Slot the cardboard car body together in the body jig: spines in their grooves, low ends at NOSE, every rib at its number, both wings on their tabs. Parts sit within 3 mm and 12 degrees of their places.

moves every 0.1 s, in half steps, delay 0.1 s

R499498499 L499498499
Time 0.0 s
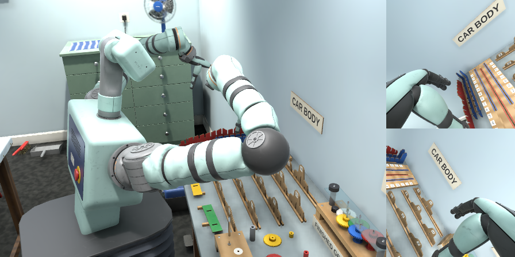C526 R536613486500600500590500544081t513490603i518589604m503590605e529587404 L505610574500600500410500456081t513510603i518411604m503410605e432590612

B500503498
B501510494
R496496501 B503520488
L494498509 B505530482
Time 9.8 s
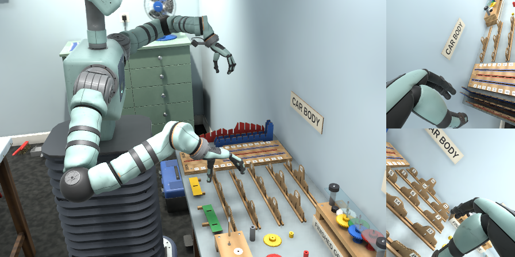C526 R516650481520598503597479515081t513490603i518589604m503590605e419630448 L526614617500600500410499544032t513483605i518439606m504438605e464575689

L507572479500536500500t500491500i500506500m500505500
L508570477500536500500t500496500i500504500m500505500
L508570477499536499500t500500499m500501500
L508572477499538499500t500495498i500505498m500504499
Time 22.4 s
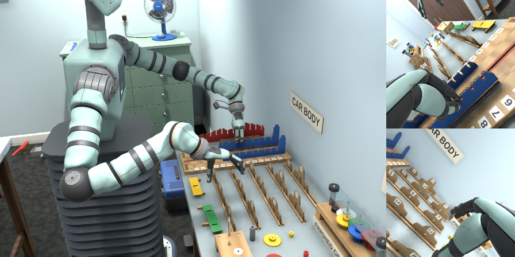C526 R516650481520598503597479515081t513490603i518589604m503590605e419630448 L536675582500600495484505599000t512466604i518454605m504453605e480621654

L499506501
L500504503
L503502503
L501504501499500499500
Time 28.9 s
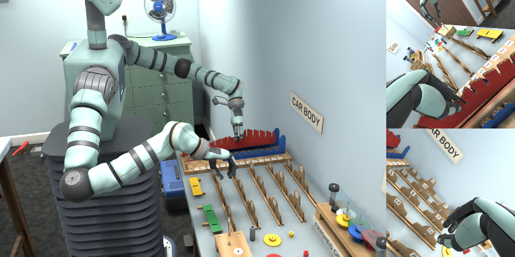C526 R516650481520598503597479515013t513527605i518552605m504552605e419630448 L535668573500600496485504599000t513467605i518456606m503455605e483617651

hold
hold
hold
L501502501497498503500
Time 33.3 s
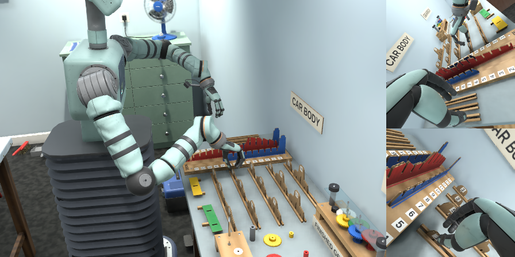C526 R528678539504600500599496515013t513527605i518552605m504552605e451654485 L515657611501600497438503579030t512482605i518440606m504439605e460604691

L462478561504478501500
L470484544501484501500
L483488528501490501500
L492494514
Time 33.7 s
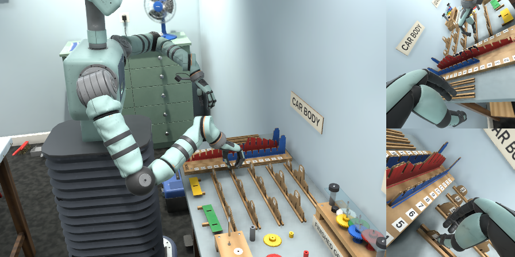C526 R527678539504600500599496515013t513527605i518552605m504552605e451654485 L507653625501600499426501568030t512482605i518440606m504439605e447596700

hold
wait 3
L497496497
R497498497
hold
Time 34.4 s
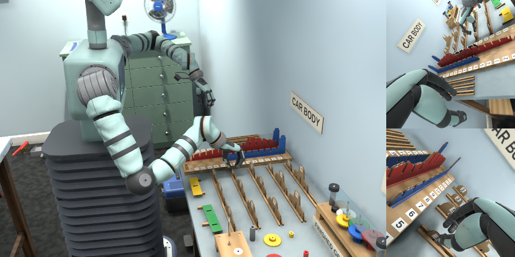C526 R528678539504600500599496515013t513527605i518552605m504552605e451654485 L506652627500600500425500566030t512482605i518440606m504439605e446594701

hold
hold
R499508499
R499520499
R499522499501498501500
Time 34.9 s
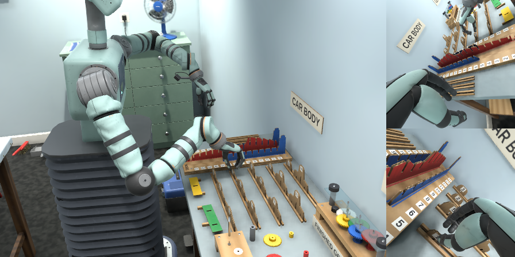C526 R528679539504600500599496515013t513527605i518552605m504552605e451654485 L506652627500600500425500566030t512482605i518440606m504439605e446594701

R499516499t500504500i500498501m500497500
R499508499t500507500i500496501m500495500
R497500500500502500500i500495500m500494500
Rt500506500i500492500m500494500
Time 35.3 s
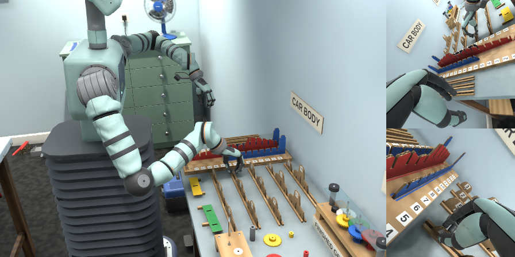C526 R528683539503600501599497516010t513529605i518551606m504551606e450654485 L506652627500600500425500566030t512482605i518440606m504439605e446594701

R499496499t500505499i500493499m500494499
R499496499501498499500t500505498i500497499m500499499
Rt501510496i499496497m500499498
Rt501514495i499494497m500498498
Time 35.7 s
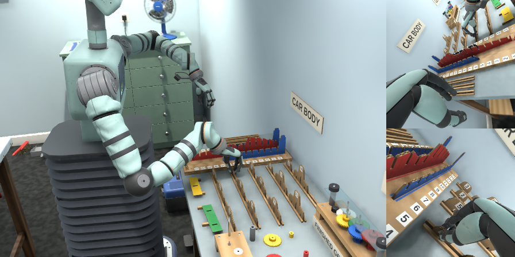C526 R528683539503600501599497516001t513532605i518545606m503545606e450655485 L506652627500600500425500566030t512482605i518440606m504439605e446594701

R497494500t501512495m500496498
R490476504t501511496
R479458513t501510496i500492497
R455458531499500499500
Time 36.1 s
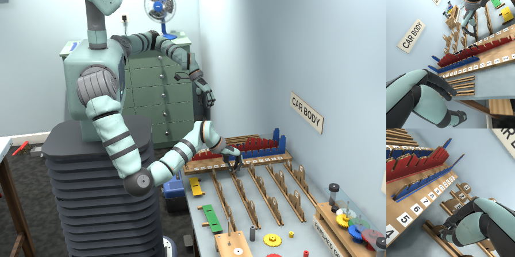C526 R527681539503600501599496516000t513534604i517547606m503547605e450655485 L506652627500600500425500566030t512482605i518440606m504439605e446594701

R431466550
R420470558e469524543
R418472560501500499500e468522547
R421474560e463524554
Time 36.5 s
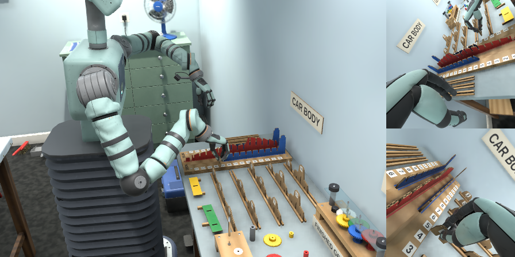C526 R513673549504600501599496516000t513534604i518546605m503546605e445659492 L506652627500600500425500566030t512482605i518440606m504439605e446594701

R422478558499500499500e465520555
R429484551e479510538
R439494544500500500500e489506523
R461508528
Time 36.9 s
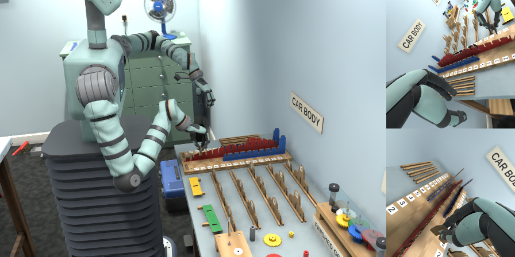C526 R497669562506600500599494516000t513534604i518546605m503546605e438663502 L506652627500600500425500566030t512482605i518440606m504439605e446594701

R479514513
R492510503
hold
hold
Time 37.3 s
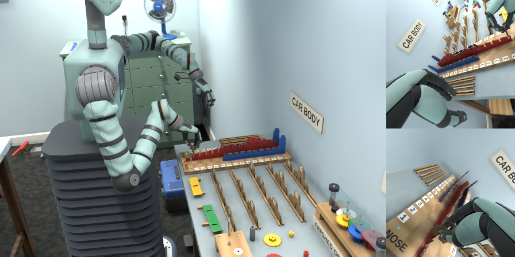C526 R491671566506600500599494516000t513534604i518546605m503546605e436663503 L506652627500600500425500566030t512482605i518440606m504439605e446594701

hold
hold
R499500499500500503500
R499504499501500504500
R497514497
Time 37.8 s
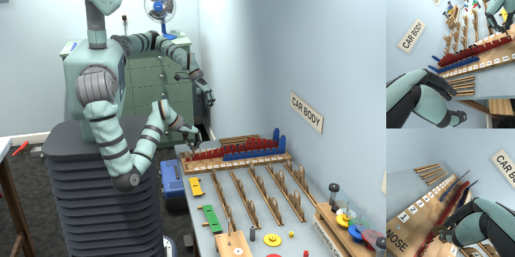C526 R491671566505600501599495516000t513534604i518546605m503546605e436663503 L506652627500600500425500566030t512482605i518440606m504439605e446594701

R497524497
R499524499
R500520497t501508498i499495498m501497499
R497512497t500503499i500498499m500499499
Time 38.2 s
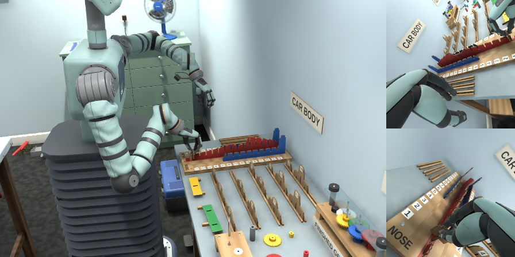C526 R491676566504600501599496516000t513534604i518546605m503546605e436663501 L506652627500600500425500566030t512482605i518440606m504439605e446594701

Rt500499500i500501500m500501500
R499500499i500501500m500501500
Rt500498500i500502500m500502500
Rt500497500i500502500m500503500
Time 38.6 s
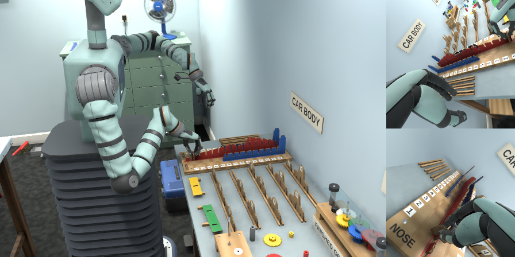C526 R491678566504600501599496516002t513533604i518547606m503548605e435663500 L506652627500600500425500566030t512482605i518440606m504439605e446594701

Rt500494500i500504500m500505500
Rt500493500m500503500
Rt500493500
Rt500497500
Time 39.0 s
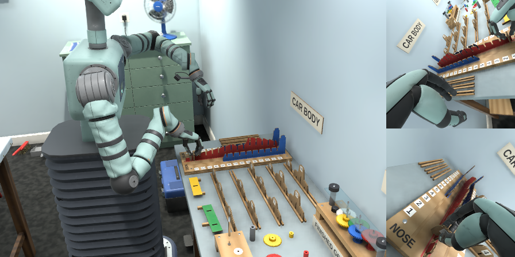C526 R491678566504600501599496516011t512529604i518551606m503552605e436663499 L506652627500600500425500566030t512482605i518440606m504439605e446594701

Rt500500501
Rt500501500
hold
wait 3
R499496499
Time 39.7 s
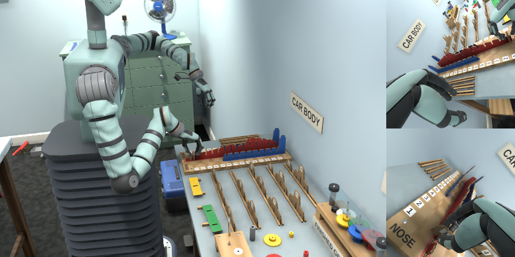C526 R491678566504600501599496516013t512526604i518552606m503552605e436663499 L506652627500600500425500566030t512482605i518440606m504439605e446594701

R499488499
R497480497499500501500e504500510
R493480499
R490484499500500503500
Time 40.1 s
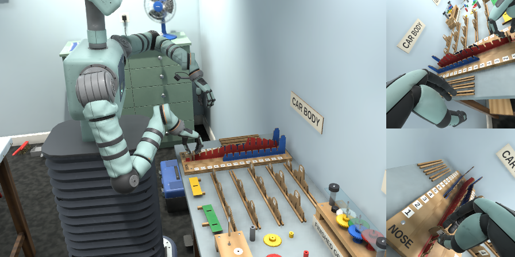C526 R491675566503600501599497516013t512526604i518552606m503552605e436663501 L506652627500600500425500566030t512482605i518440606m504439605e446594701

R487490496500502506500 L497498497
R486496497
R490504499500500503500
R496508499499500501500
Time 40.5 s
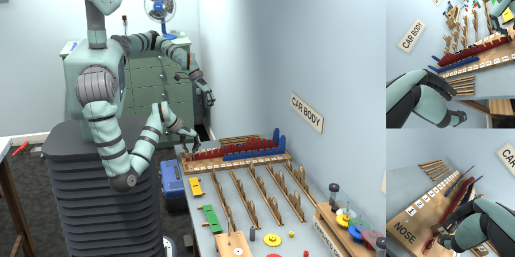C526 R488674566501600501599499515013t512526604i518552606m503552605e433664503 L506652627500600500425500566030t512482605i518440606m504439605e446594701

R499508499
R499506499
R500504497i499500500
R499504499
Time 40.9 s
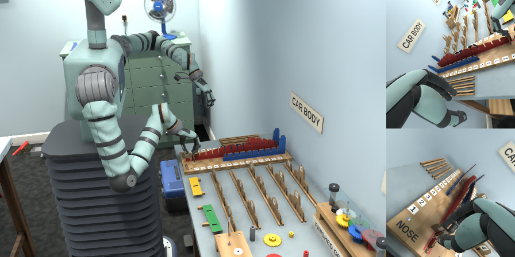C526 R488676566500600500599500515013t512526604i518551605m503552605e433664503 L506652627500600500425500566030t512482605i518440606m504439605e446594701

R497504497
hold
Ri500501500
hold
R501502496
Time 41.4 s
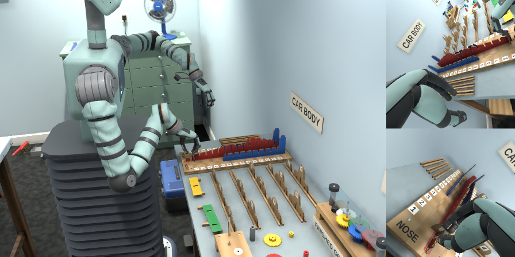C526 R488676566500600500599500515013t513527604i517551605m503552605e433664502 L506652627500600500425500566030t512482605i518440606m504439605e446595701

R511488494
R527476490i500502500
R555478481i500501500e541492498
R579488474501500499500e559484483
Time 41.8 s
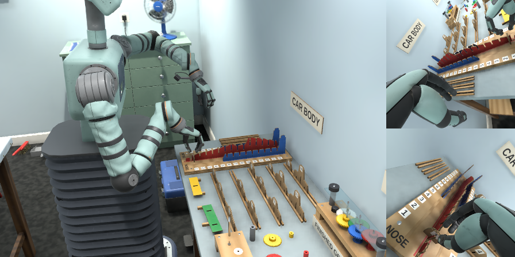C526 R493673565500600500599500515013t513527604i517552605m503552605e435664504 L506652627500600500425500566030t512482605i518440606m504439605e446595701

R588494471i500499500e564480476
R590496471500500497500
R590498471
R590498471500500497500
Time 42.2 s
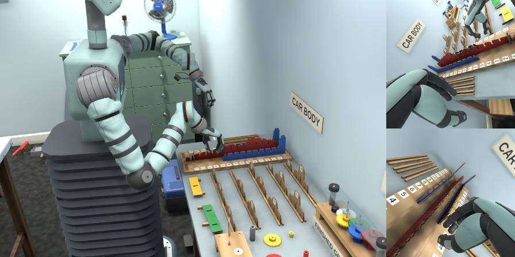C526 R511673560500600500599500515013t512527604i517552605m503552605e449659500 L506652627500600500425500566030t512482605i518440606m504439605e446595701

R590496471
R589496470500500497500e558464479
R590498471501500496500 L499496499500498500500
R590498471
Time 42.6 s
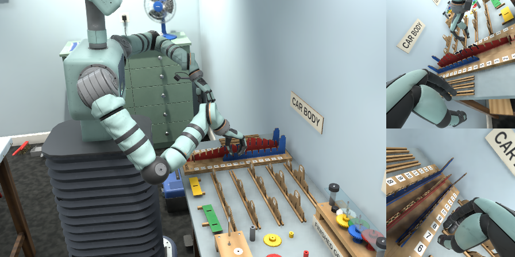C526 R534673553501600500599499515013t512527604i517552605m503552605e461653496 L506652627500600500425500566030t512482605i518440606m504439605e446594701

R589500470
R588504471500498497500
R576508474
R562510480500500497500
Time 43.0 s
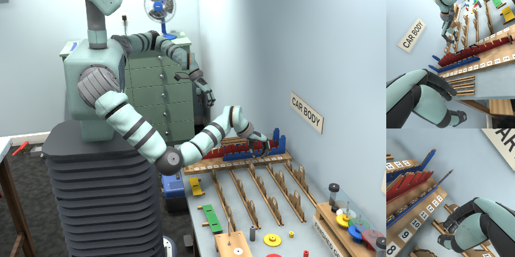C526 R554674547502600500599498516013t512527604i517552605m503552605e473644496 L506652627500600500425500566030t512482605i518440606m504439605e446594701

R542512486
R524510490500500497500
R510504496
hold
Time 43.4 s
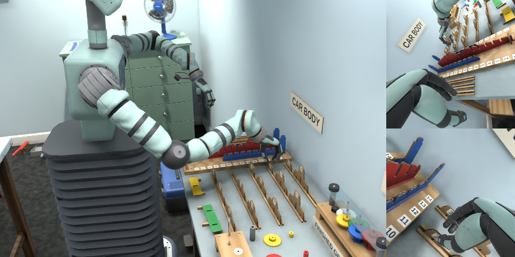C526 R563676545503600501599497516013t512527604i517552605m503552605e478640497 L506652627500600500425500566030t512482605i518440606m504439605e446594701

hold
hold
hold
R499512499
R497522497
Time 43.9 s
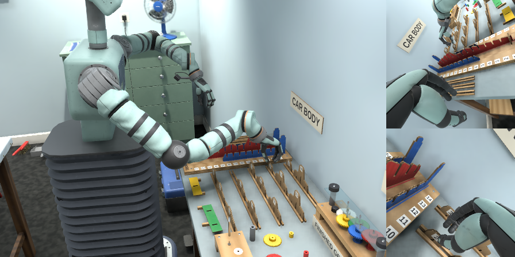C526 R563677545503600501599497516013t512527604i517552605m503552605e478640498 L506652627500600500425500566030t512482605i518440606m504439605e446594701

R497522497
R499516499499502499500t500502500i500498500m500497500
R499508499t500504500i500496500m500495500
Rm500495500
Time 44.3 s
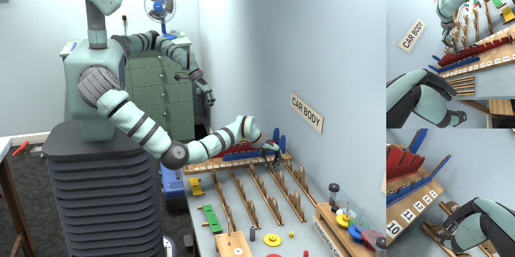C526 R563682544504600500599496515011t513527604i517551605m503550605e477641498 L506652627500600500425500566030t512482605i518440606m504439605e446594701

Rt500504500i500496500m500495500
Rt500504500i500496500m500495500
Rt500504500i500496500m500495500
Rt500499500i500495500m500500499
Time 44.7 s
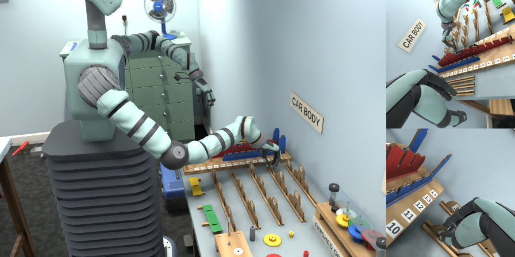C526 R563682544504600500599496515003t513531604i517547605m503546606e477641499 L506652627500600500425500566030t512482605i518440606m504439605e446594701

Rt500503499i500499500m500498499
R496494499t501508497i500497498m500497498
R490474501t501513496i500495497m500496498
R477452506
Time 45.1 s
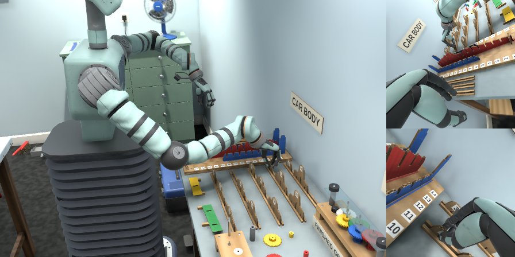C526 R563681544504600500599496515000t513532604i518545605m503545606e477641498 L506652627500600500425500566030t512482605i518440606m504439605e446594701

R451444516m501495498
R425446524501500499500t501510496i499494497e473520487
R410454529
R404468531
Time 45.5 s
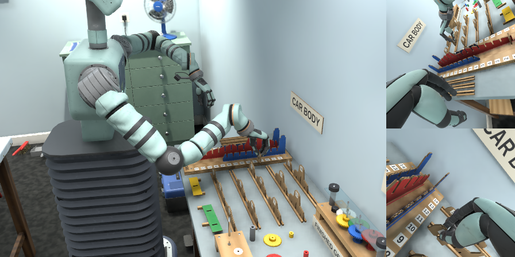C526 R553671548505600500599495515000t513533604i518545605m503544606e473644496 L506652627500600500425500566030t512482605i518440606m504439605e446594701

R401480534
R400488536 L499498499
R398494534500500500500
R397494536e448534521
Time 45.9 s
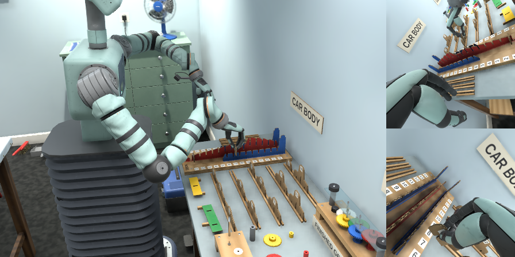C526 R532666555505600501599495515000t513533604i517545605m504544606e463652498 L506652627500600500425500566030t512482605i518440606m504439605e446594701

R397494536
R400496533
R410500531e451522521
R424504526500500500500e466514509
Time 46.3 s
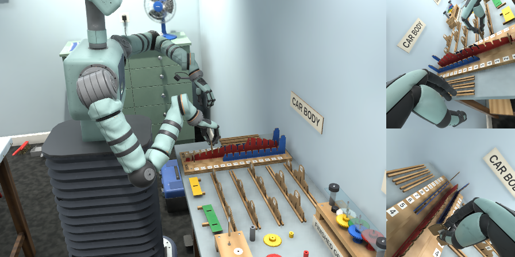C526 R507665564506600501599494515000t513533604i517545605m504544606e450660503 L506652627500600500425500566030t512482605i518440606m504439605e446594701

R449512517
R472518509
R487512501
hold
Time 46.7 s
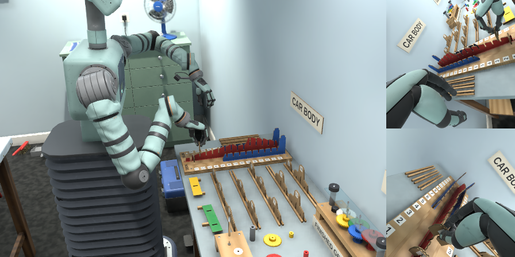C526 R497668567506600501599494515000t513533604i517545605m504544606e444662504 L506652627500600500425500566030t512482605i518440606m504439605e446595701

hold
hold
R497498500499496501500
R499500501496490501500
R500502500494488500500
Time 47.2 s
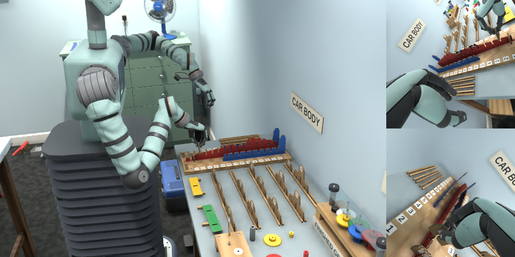C526 R497669567506600500599494516000t513533604i517545605m504544606e444662504 L506652627500600500425500566030t512482605i518440606m504439605e446595701

R500500500494490500500
R499500499494492500500
R499502499494492500500
R499510499
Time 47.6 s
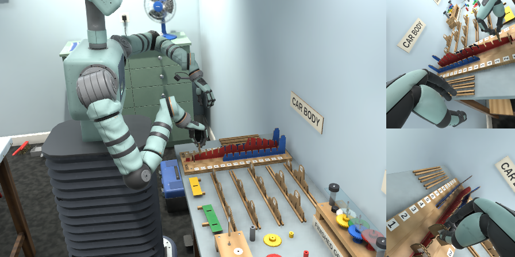C526 R497670567506600496597496524000t513533604i517545605m504544606e446661503 L506652627500600500425500566030t512482605i518440606m504439605e446595701

R497520497
R497522497
R499518499
R499514499
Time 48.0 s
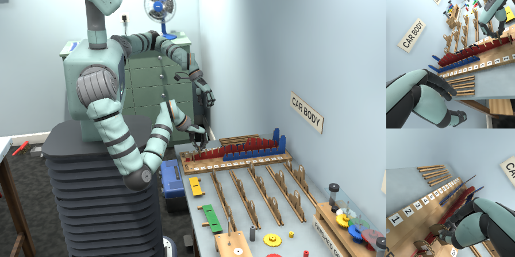C526 R497674567506600495596496526000t513533604i517545605m504544606e446660500 L506652627500600500425500566030t512482605i518440606m504439605e446595701

R499512499t500507498i500495499m500497499e507494487
Rt500502499i500498499m500499499e507496490
R499502499t500499500i500500499m500501500
Rt500499500i500501500m500501500
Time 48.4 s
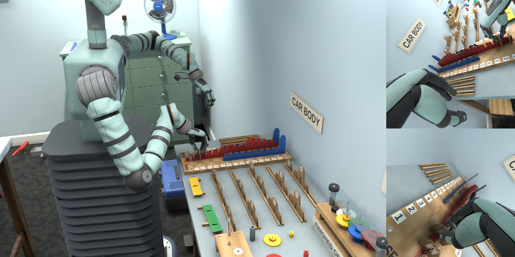C526 R497676567506600495596496526000t513532604i518545605m504544606e447660498 L506652627500600500425500566030t512482605i518440606m504439605e446594701

Rt500498500i500502500m500502500
Rt500497500i500503500m500502500
Rt500496500i500504500m500504500
Ri500502500m500503500
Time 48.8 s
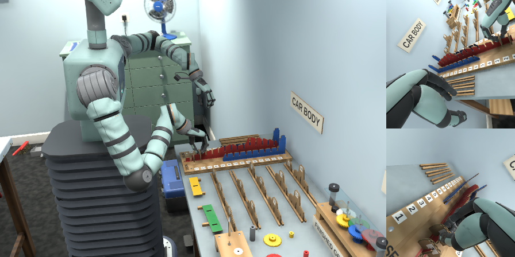C526 R497677568505600495596496526006t513530604i518548605m504547606e447660498 L506652627500600500425500566030t512482605i518440606m504439605e446595701

Rt501497500
hold
Rt500501500
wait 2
Rt500501500
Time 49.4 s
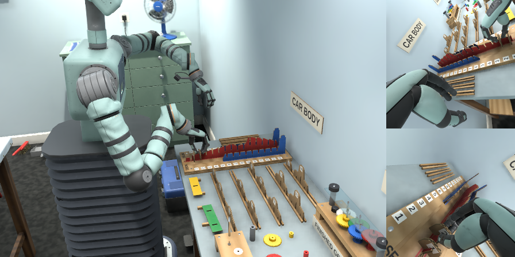C526 R497677567506600495596496526009t513528604i518550605m504549606e447660498 L506652627500600500425500566030t512482605i518440606m504439605e446595701

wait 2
R497496497
R497488497501500501500
R497480497501502501500t500499500i500501500m500503500
R494480497503506503500
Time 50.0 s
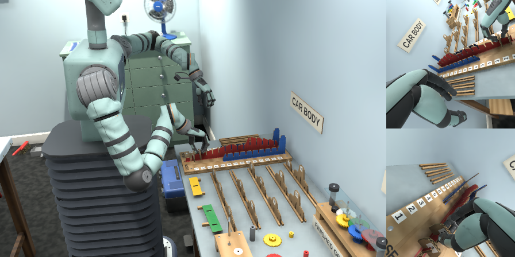C526 R497676567505600495596496526009t513528604i518550605m504549606e447660499 L506652627500600500425500566030t512482605i518440606m504439605e446595701

R490484499504510504500
R487490496506512506500
R487496496509512506500i500501501
R492504497506508503500t500499501
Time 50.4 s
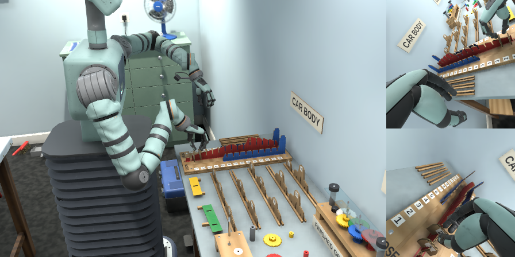C526 R496673567501600498598499520012t513528604i518551605m504552606e443662502 L506652627500600500425500566030t512482605i518440606m504439605e446595701

R497510497501504501500
R497510497m500499500
R497508497
R499506499i500500499
